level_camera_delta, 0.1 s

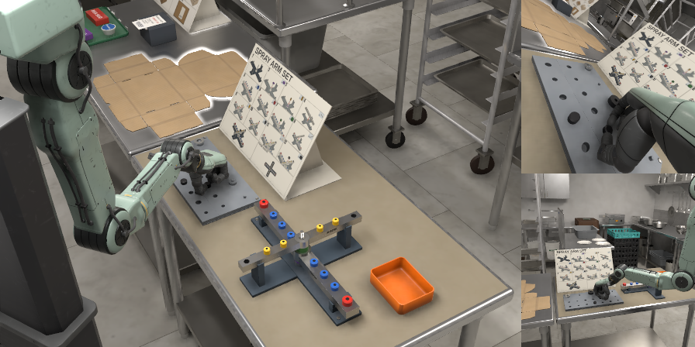R -201 1251 1525, 3 100 6, 50 -7 86, 6, tips 22 38 129, 24 74 131, 8 52 90, -14 48 80. Base. Camera 1265, -3 62 78, 100 4 0

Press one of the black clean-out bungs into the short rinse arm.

R500500500500500500494t500505496i500493496m500499497r500500497 B500500500
